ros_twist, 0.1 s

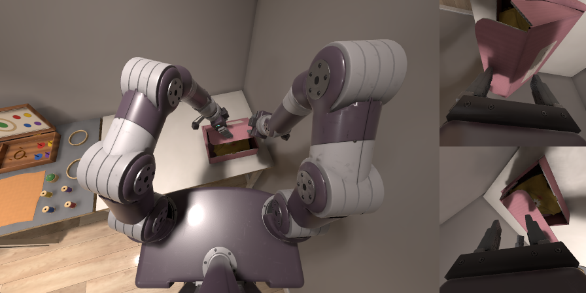R 430 -143 1048, 58 13 -80, -80 28 -53, 52. L 445 -32 1007, 10 -44 -89, 97 23 0, 81. Base. Head 0 62. Camera 6 -1 1647, 47 0 -88, 0 -100 0

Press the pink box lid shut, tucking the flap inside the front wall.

right_twist: {linear: {x: 0.012, y: 0.041, z: -0.012}, angular: {x: -0.35, y: -0.03, z: 0.48}}
right_gripper: {position: 0.052}
left_twist: {linear: {x: 0.000, y: 0.000, z: 0.000}, angular: {x: 0.00, y: 0.00, z: 0.00}}
left_gripper: {position: 0.080}
cmd_vel: {linear: {x: 0.000, y: 0.000}, angular: {z: 0.00}}
head: {pan: 0.00, tilt: 0.00}
